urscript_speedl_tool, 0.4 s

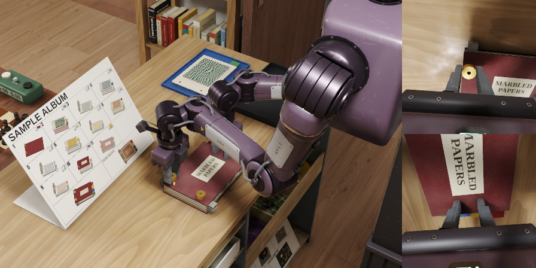R 57 1154 1256, 0 100 0, -83 0 56, 30. L -84 1131 1135, 0 100 0, 55 0 84, 25. Base. Camera 1204, 0 65 76, 100 0 0

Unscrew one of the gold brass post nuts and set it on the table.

speedl(in_tool([0.000, 0.000, 0.000, 0.00, 0.00, 0.00]), a=5) # right
rq_move(185) # right
speedl(in_tool([0.089, -0.098, 0.003, -0.01, 0.00, 1.56]), a=5) # left
rq_move(255) # left
set_base([0.000, 0.000, 0.000])
